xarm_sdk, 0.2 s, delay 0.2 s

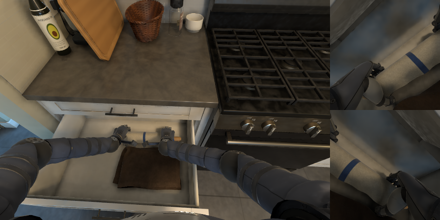R 514 -21 548, 10 -2 -99, 99 -10 10, 72, tips 15 3 125, 21 90 126, 4 90 126, -13 90 121, -28 92 108. L 537 203 548, 10 -1 -99, -99 10 -10, 71, tips 15 -4 125, 21 -90 126, 4 -90 126, -13 -90 121, -27 -89 109. Base. Camera 123 -3 1397, 58 -3 -81, -5 -100 0
right.set_servo_cartesian([514.5, -21.0, 547.9, 174.0, 0.3, 84.2])
right.set_gripper_position(637)
right.move_thumb(14.8, 3.3, 124.6)
right.move_index(21.1, 90.4, 125.8)
right.move_middle(3.8, 90.0, 125.5)
right.move_ring(-12.6, 90.0, 121.5)
right.move_little(-27.8, 91.7, 108.4)
left.set_servo_cartesian([537.5, 203.5, 547.6, -174.0, 0.0, -95.5])
left.set_gripper_position(628)
left.move_thumb(15.2, -3.9, 124.6)
left.move_index(21.3, -89.6, 125.5)
left.move_middle(4.0, -90.0, 125.8)
left.move_ring(-12.6, -90.0, 121.4)
left.move_little(-26.7, -89.2, 109.1)
base.move(0.0, 0.0, 0.0)

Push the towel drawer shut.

right.set_servo_cartesian([498.3, -19.3, 610.9, 173.0, 0.2, 84.2])
right.set_gripper_position(423)
right.move_thumb(14.8, 15.7, 124.6)
right.move_index(21.0, 78.6, 125.8)
right.move_middle(3.9, 75.5, 125.6)
right.move_ring(-12.6, 75.0, 121.5)
right.move_little(-27.7, 77.7, 109.2)
left.set_servo_cartesian([520.5, 206.2, 611.0, -172.7, 0.1, -95.4])
left.set_gripper_position(444)
left.move_thumb(15.3, -13.6, 124.6)
left.move_index(21.3, -81.2, 125.6)
left.move_middle(4.0, -81.3, 125.4)
left.move_ring(-12.6, -79.5, 121.4)
left.move_little(-27.4, -81.4, 109.3)
